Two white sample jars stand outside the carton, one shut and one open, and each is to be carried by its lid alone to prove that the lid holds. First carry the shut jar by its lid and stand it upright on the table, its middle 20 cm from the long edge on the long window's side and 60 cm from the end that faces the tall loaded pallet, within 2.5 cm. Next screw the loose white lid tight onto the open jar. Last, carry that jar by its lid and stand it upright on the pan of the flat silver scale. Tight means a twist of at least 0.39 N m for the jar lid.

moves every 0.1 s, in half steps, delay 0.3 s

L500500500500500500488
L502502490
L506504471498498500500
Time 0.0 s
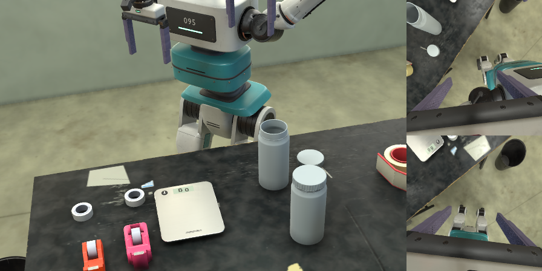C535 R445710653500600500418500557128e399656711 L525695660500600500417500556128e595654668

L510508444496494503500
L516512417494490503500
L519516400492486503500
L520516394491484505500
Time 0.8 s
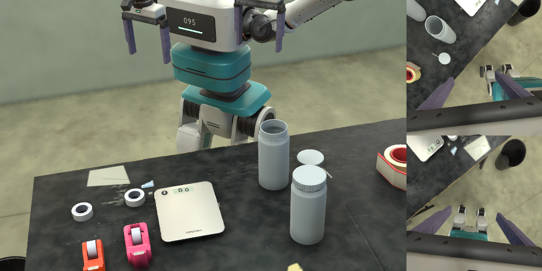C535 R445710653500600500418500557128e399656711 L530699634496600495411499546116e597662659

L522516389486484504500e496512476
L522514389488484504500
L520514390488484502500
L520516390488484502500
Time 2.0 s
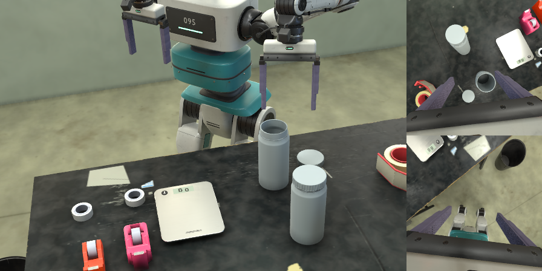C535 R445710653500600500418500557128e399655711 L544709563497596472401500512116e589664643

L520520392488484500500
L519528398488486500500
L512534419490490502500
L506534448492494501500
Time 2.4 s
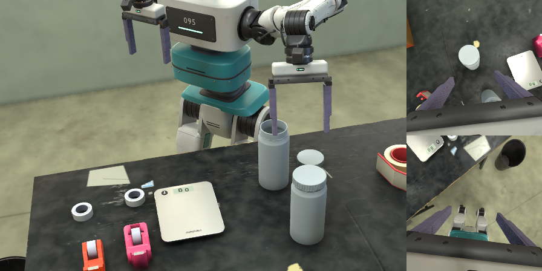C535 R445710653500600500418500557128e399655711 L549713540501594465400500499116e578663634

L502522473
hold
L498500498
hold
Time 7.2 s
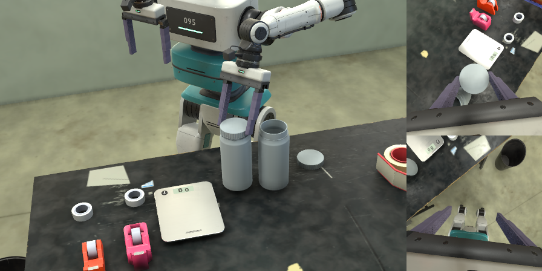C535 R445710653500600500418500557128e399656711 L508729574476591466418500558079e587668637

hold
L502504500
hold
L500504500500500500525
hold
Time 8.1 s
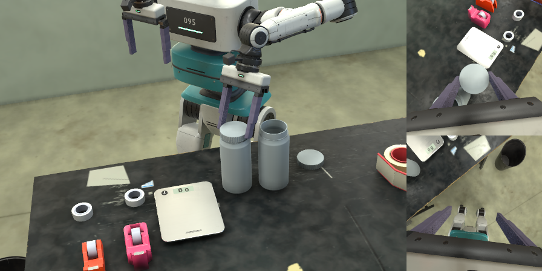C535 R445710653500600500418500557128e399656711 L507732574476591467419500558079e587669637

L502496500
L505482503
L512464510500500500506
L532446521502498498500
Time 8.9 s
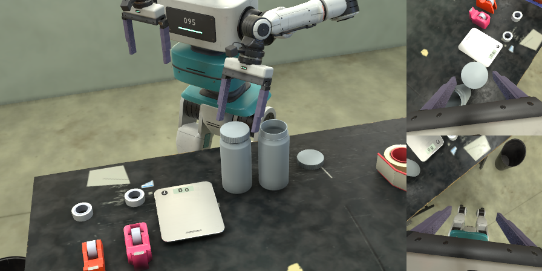C535 R445710653500600500418500557128e399656711 L511725577477592467419500558104e590669639

L611502540520486487500e534564509
L611504540520486487500
L605508541520486487500
L580512532517488489500e511564494
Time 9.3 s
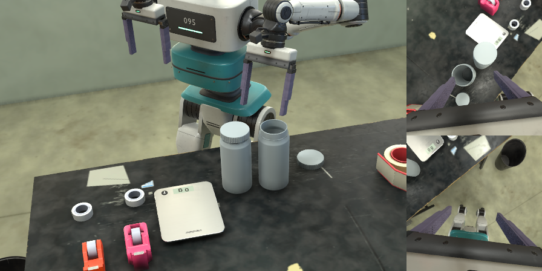C535 R445710653500600500418500557128e399656711 L534720586486596477414499551110e601683645

L552516520511492492500e512514514
L541520516509494493500
L541520518509494493500
L539520516507496495500e515464542
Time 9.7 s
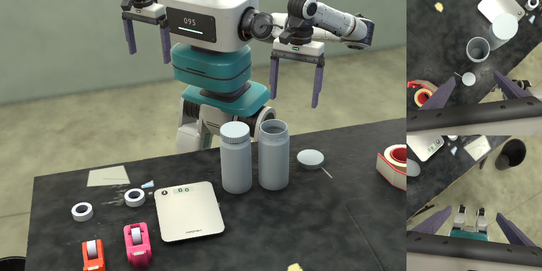C535 R445710653500600500418500557128e399656711 L551721593492599487410499544110e603696643

L536538513509494495500e515466544
L533572515513490494500
L524598513512492496500
L513608506506496497500
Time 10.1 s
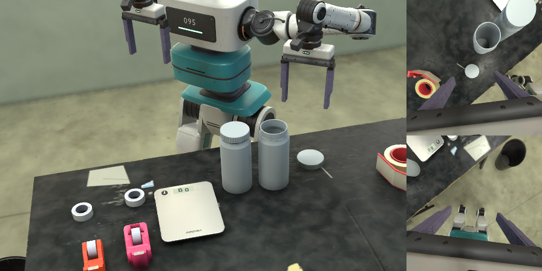C535 R445710653500600500418500557128e399656711 L560725596497600492408500540110e607689652

L502608502e505506509
L500606500500500500500e502510502
L500590498
L500566500
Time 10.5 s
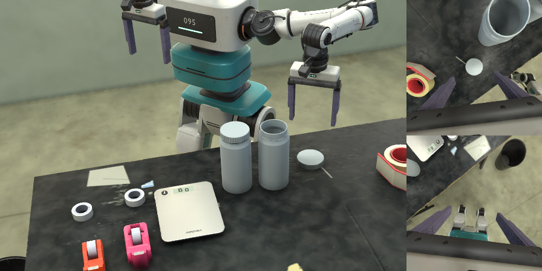C535 R445710653500600500418500557128e399655711 L565747599500600500406500535110e610687659

L498538500
L500516500
hold
hold
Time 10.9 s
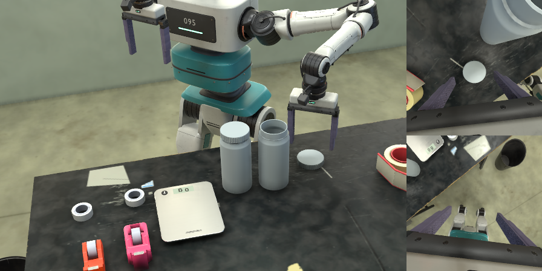C535 R445710653500600500418500557128e399656711 L565764599500600500406500535110e610688658

hold
L498510500
L498524498
L498540498
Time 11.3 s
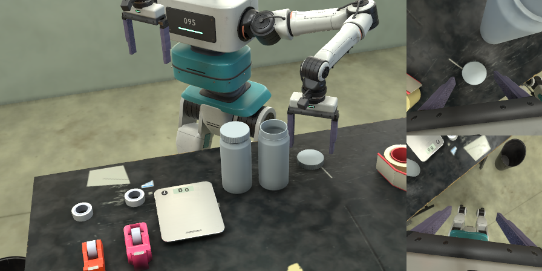C535 R445710653500600500418500557128e399656711 L565766599500600500406500535110e610688658

L500546498
L500538498
L500526498
hold
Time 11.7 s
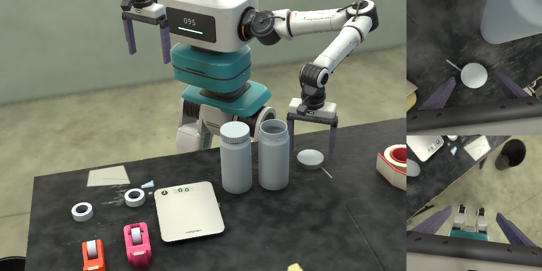C535 R445710653500600500418500557128e399656711 L565772598500600500406500535110e609688657

L500504500
hold
L500500500500500500460
L500498500500500500460
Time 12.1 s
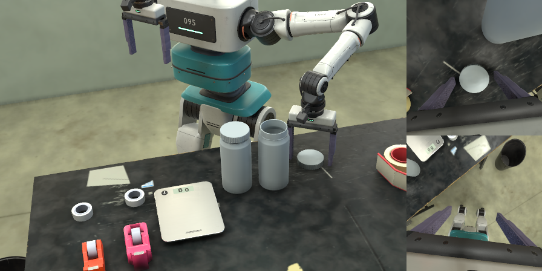C535 R445710653500600500418500557128e399656711 L565777598500600500406500535110e609689656

L500498500500500500460
L500500500500500500460
L500500500500500500460
L500500500500500500490
L500500500500500500490
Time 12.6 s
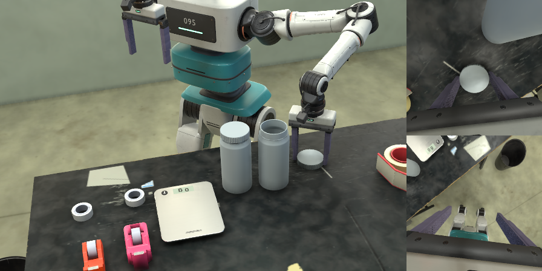C535 R445710653500600500418500557128e399656711 L565777598500600500406500535080e609689656

L500500500500500500490
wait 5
L500494500
L500486500
L500474500
L500464500
L500454500
L500446500
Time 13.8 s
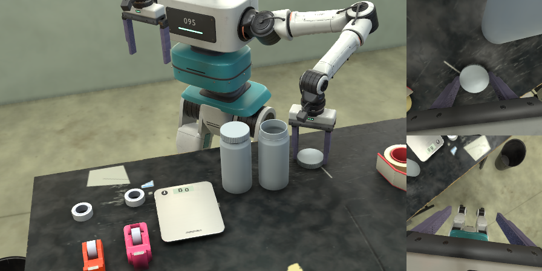C535 R445710653500600500418500557128e399656711 L565775598500600500406500535080e609689656

L500442500500496500500
L500440500502488500500
L500440500504468499500
L500442502504448499500e499506492
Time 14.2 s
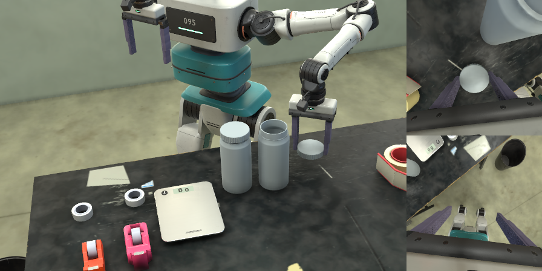C535 R445710653500600500418500557128e399656711 L565764598500600500406500535080e609687658

L500442502506430499500
L498440500506416501500
L498440502506410501500
L498440502506410501500e493482497
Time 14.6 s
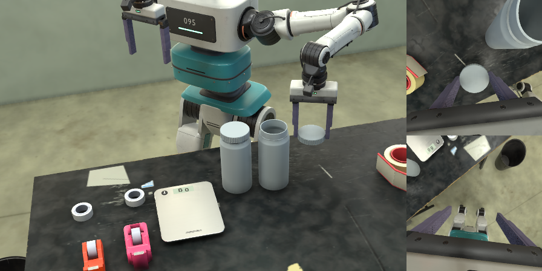C535 R445710653500600500418500557128e399656711 L565753598500600502401500513080e609687658

L498440502507410503500e493466507
L496440501505410505500e489444518
L489442496503410506500e487442520
L483444493503410506500e484450515
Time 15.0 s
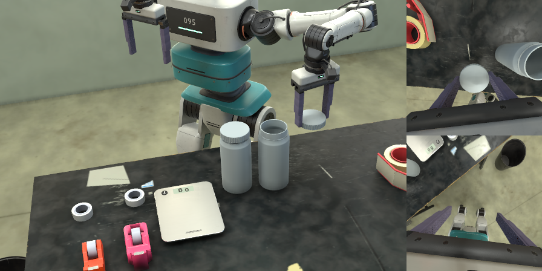C535 R445710653500600500418500557128e399656711 L565739599497600505413500450080e608686656

L470452486501410506500e483456509
L457462480501410508500e481458505
L448478478499410508500e478460503
L446490476499408506500e482470499
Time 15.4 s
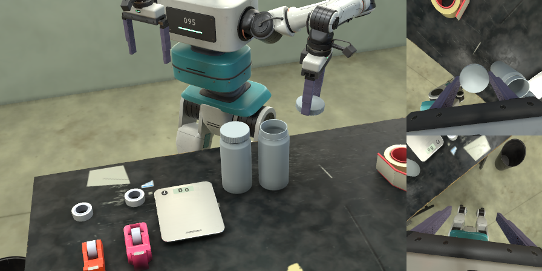C535 R445710653500600500418500557128e399656711 L562726598491599504464500407080e605674659

L445498474497408507500e478466501
L447502474495410507500
L456502478495414507500
L465500481495422505500
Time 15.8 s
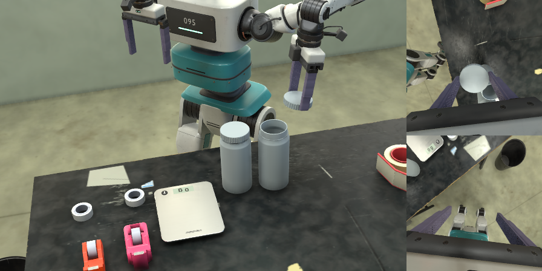C535 R445710653500600500418500557128e399656711 L552721593486599496532500405080e600666659

L476500487495442505500e476472504
L483500493496462503500e493494495
L493500495498482502500e501504494
hold
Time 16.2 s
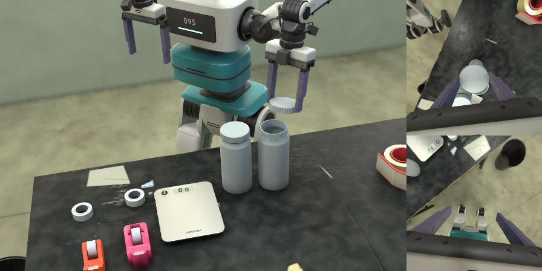C535 R445710653500600500418500557128e399656711 L542721588489598484582500443080e593655660

L500500500
hold
L500502498
L493512483
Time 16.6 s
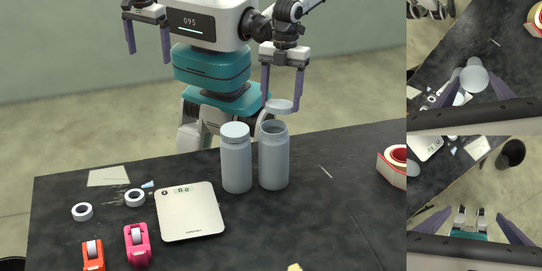C535 R445710653500600500418500557128e399656711 L540721587491598481591500458080e592655660

L485522466
L480526459
L482522460
L487512470
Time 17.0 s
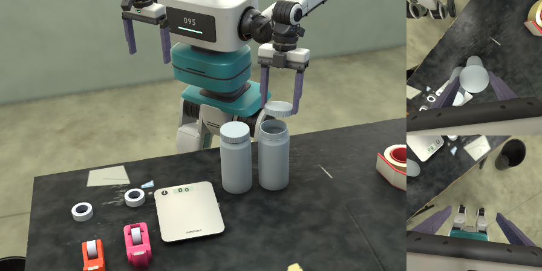C535 R445710653500600500418500557128e399656711 L538724584491598481591500458080e590655656

L491506479
L494502487
L495502491
L497504494502500498500
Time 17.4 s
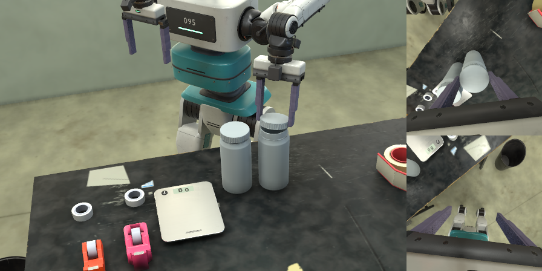C535 R445710653500600500418500557128e399656711 L535727577491598481591500458080e586655650

L500508498507498495500
L500508500515498494500
L500508502521500491500
L502510502521500491500
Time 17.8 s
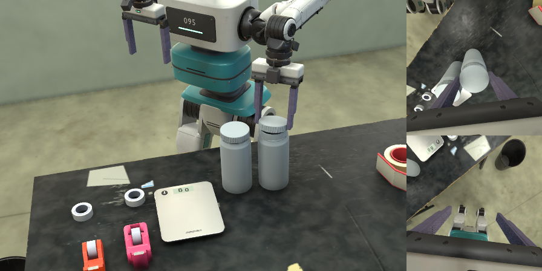C535 R445710653500600500418500557128e399656711 L535728575493598484591500458080e583655647

L502510502517500491500
L500510502509500495500
L500510502
L500506502
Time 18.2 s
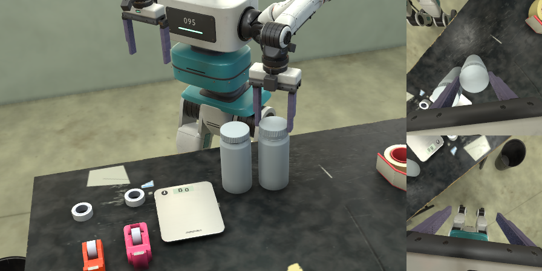C535 R445710653500600500418500557128e399656711 L535730576498600497591500459080e577654642

hold
L500506500
hold
L500508500
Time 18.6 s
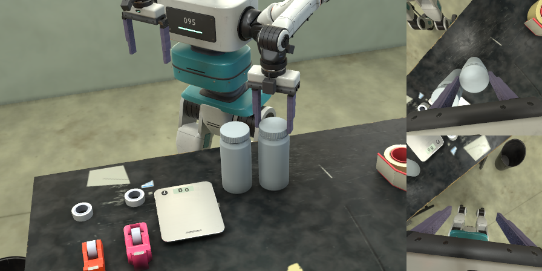C535 R445710653500600500418500557128e399656711 L535731576500600499591499459080e575654640

L500516500
L500524500500504502500
L500528500502526502500
L502528502502552500500
L502528502502576500500
L502528502502594500500
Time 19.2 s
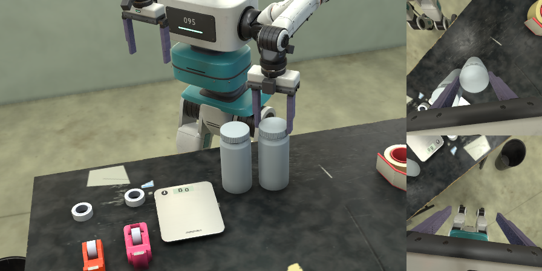C535 R445710653500600500418500557128e399656711 L535731576500600499590499456080e575655639

L502528500502602500500
L504528499502602500500
L504528499502602500500
L504528499502602498500
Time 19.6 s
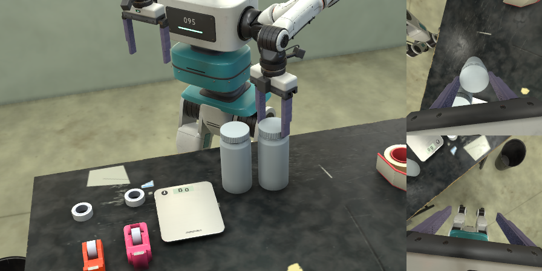C535 R445710653500600500418500557128e399656711 L534731576500600498557499418080e578658638

L504528499502602498500
L504528499502604498500
L504526499502604498500
L504526499500602500500
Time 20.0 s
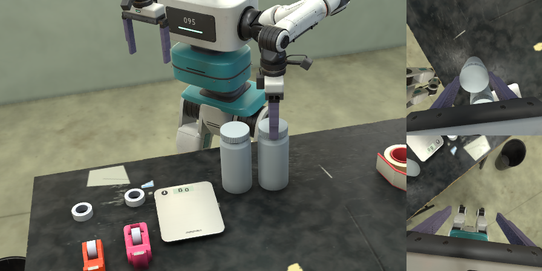C535 R445710653500600500418500557128e399656711 L534731576500600499476499403080e581665635

L504526499500602500500
L504526499500604498500
L504526499500602498500
L504526499502600498500
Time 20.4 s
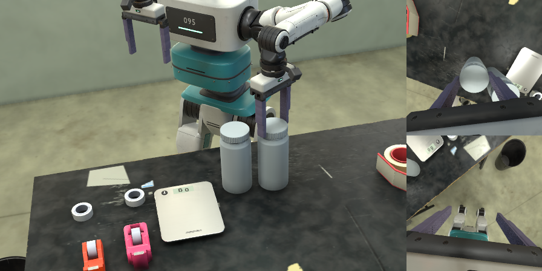C535 R445710653500600500418500557128e399656711 L534731576500600499421499439080e583668634

L504526499502588500500
L504524499502570500500
L504524501502540500500
hold
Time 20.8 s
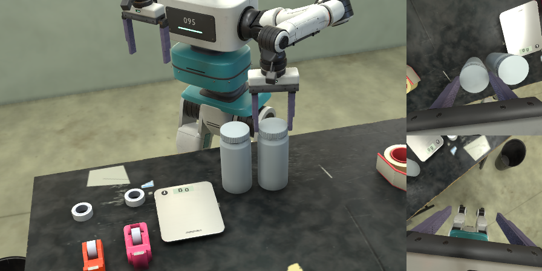C535 R445710653500600500418500557128e399656711 L534731576500600499402500518080e584671633

hold
L504508501
L505490505502494500500
L498468525500474500500
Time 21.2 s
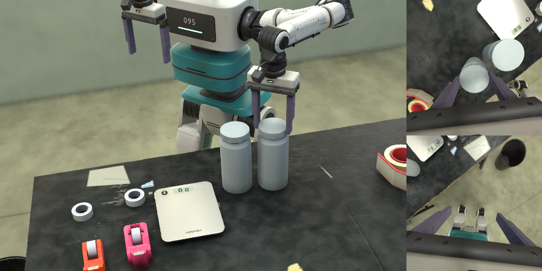C535 R445710653500600500418500557128e399656711 L534731576500600499409500541080e584672632

R500500500 L485452551500452500500
R505508493495494505500 L470466571500438498500e511484521
R513520478485486508500 L455490580502428500500
R524534458476478514500 L440502574502424502500
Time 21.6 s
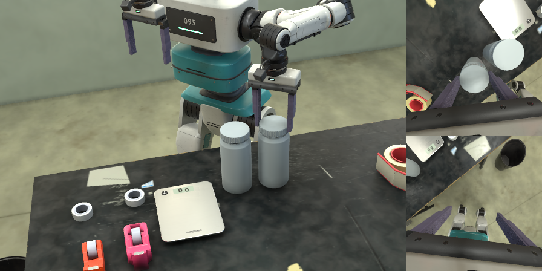C535 R445710653500600500418500557128e399656711 L534728578499600500406499533080e585671634

R530544445466472517500 L425500564502424502500
R537550438462468518500 L412498544500424502500
R542552431460466516500 L405500525500424502500
R546554428459466512500e514504484 L400502509500424502500e418458482
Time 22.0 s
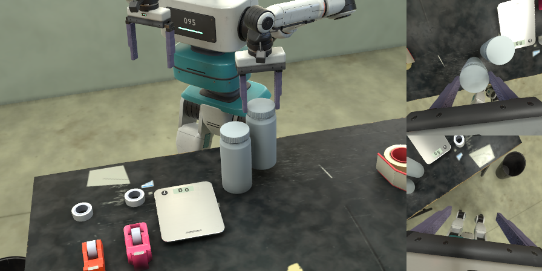C535 R448714648495599490412500548128e401656710 L525724594500600499402500482080e586666638

R546554430457466509500 L398500495500424502500e420486464
R548552430457466507500 L397502487500424502500e422508453
R550552432456466505500 L401508487498426502500e426520453
R552550431456466503500 L423524487498440502500e445528458
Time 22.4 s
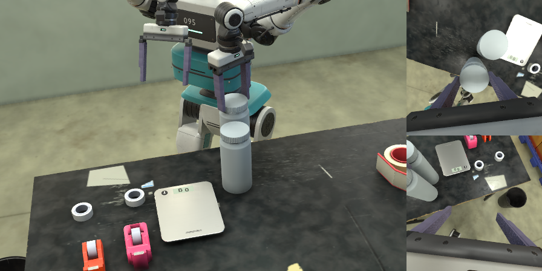C535 R458726632490589456403500522128e405657705 L503724600501600500432501426080e566654635

R553548433457466498500 L450538491499456504500e469532466
R555548435459464494500e485576456 L477536493501476504500e488524477
R555548437461466494500 L491524497e498514490
R549548436467474493500 L498512500
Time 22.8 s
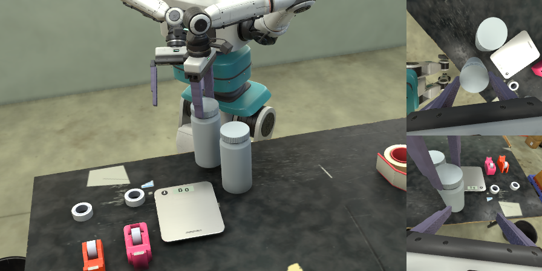C535 R467736619499573432400499500128e407660700 L486726598502600500471500404080e555657627

R541546435477484495500
R527540439490492498500
R516532449496498499500
R509520464 L500506500
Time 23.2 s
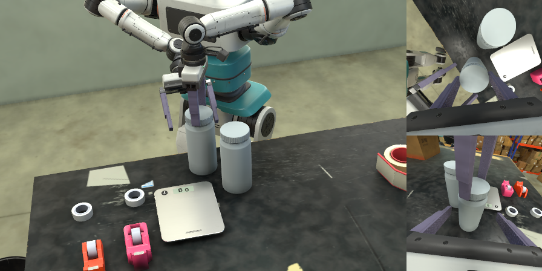C535 R479746605520551417403500477128e405678690 L483731598500600500482500402080e553660625

R505512477500500498460
R500506488500500500460
R499504494500502500460
hold
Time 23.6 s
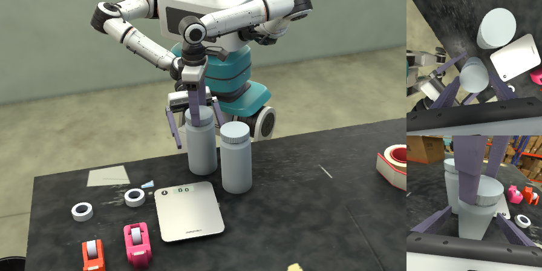C535 R484753594523547415404500473128e409689685 L483731598500600500482500402080e553660625

R498500498500500500460
R498500500500500500460
R500500500500500500490
R500500500500500500490
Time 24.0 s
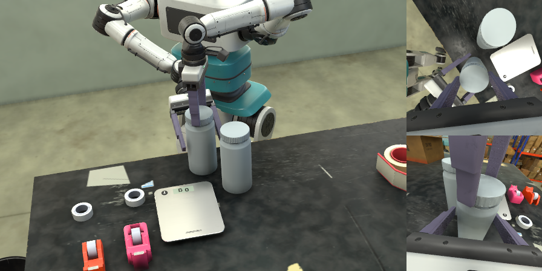C535 R485754593523547415404500474094e410690684 L483731598500600500482500402080e553660625

R500500500500500500490
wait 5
L500506498500526500500
L500506498500554500500
L500506498500576500500
L500506498500590500500
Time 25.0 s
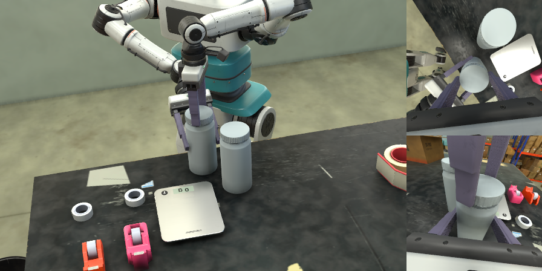C535 R484754593523547415404500474084e410690684 L483731598500600500482500402080e553660625

L500506498500598500500e506522485
L500506498500600500500
L500504498500600500500
L500504500500598500500
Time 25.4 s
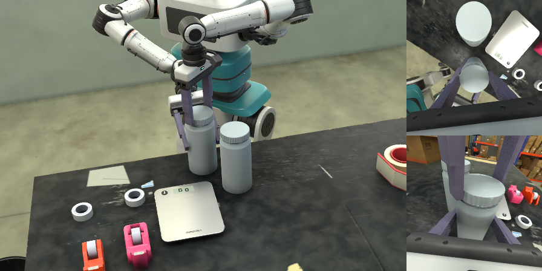C535 R484754593523547415403500474084e410690684 L483731598500600500429500430080e554664622

L500504500500592500500e502520490
L500504500500582500500
L502504498500566500500
L502504500500552500500
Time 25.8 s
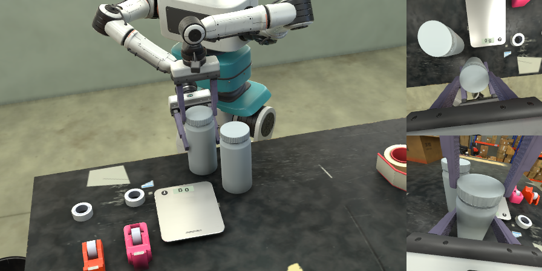C535 R484754593523547415403500474084e410690684 L483731598500600500401500486080e554666621

L502504500500532500500
hold
L502504500500512498500
hold
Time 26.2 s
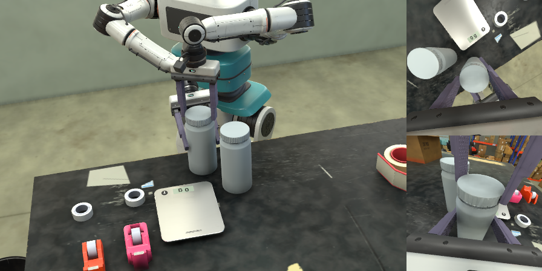C535 R484754593521547414403500476085e411689684 L483732597500600500405500532080e555669620

hold
R502500500500490500537 L502504500500510498520
hold
hold
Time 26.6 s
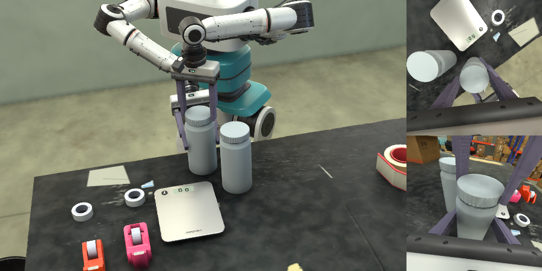C535 R484754593520547414403500478084e412689684 L483732597500600500406499534080e555669619

hold
hold
hold
R500498502 L500500500498502500500
R496492515 L500500500487502506500
